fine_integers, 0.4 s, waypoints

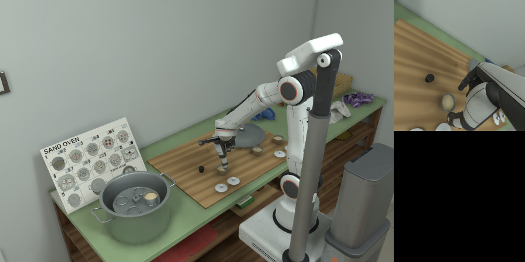R 533 -62 91, -8 -13 -99, 86 -51 0, 45, tips 21 21 177, 22 112 178, 9 62 105, -14 57 94, -30 55 84. Base. Camera -504 925 1110, 67 -54 -51, -64 -77 -2
53252,-6217,9110,26591,15139,-2133,4493,2122,2084,17663,2166,11233,17818,875,6183,10499,-1384,5698,9377,-3020,5548,8425,0,0,0

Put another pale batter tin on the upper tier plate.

53070,-5982,4507,26536,15086,-2130,4525,2136,2056,17665,2168,11251,17819,876,6187,10449,-1458,5696,9337,-3038,5579,8334,-19,1,-1
